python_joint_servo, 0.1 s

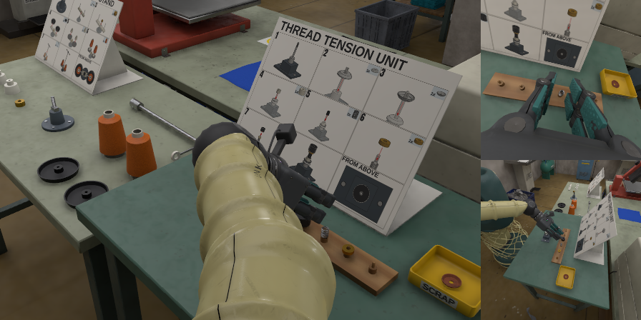R joints 139 50 46 120 -115 -56 -99, 787 -254 103, 74 -4 -67, -6 -100 -1, 27. Torso joints 431. Camera 251 -683 620, 56 63 -54, 75 -67 0
arm.servo_j([2.425, 0.876, 0.801, 2.101, -2.016, -0.973, -1.723])
arm.gripper.move(0.027)
torso.move(0.431)

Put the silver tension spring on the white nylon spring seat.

arm.servo_j([2.381, 0.869, 0.785, 2.055, -2.058, -0.930, -1.722])
